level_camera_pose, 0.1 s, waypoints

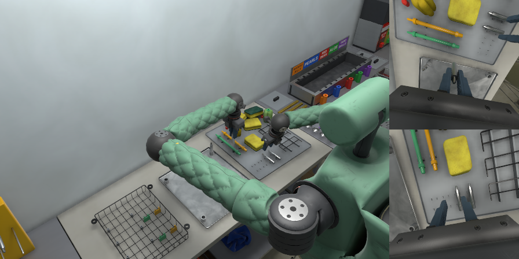R 299 1268 1293, -17 96 23, 81 1 59, 34. L 123 1189 1308, 0 100 1, 62 0 -78, 15. Base. Camera 2171, -4 66 75, 100 6 0
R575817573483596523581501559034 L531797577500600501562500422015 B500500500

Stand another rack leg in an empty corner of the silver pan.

R578824572500600500581500558034 L514799569500600500562500421000
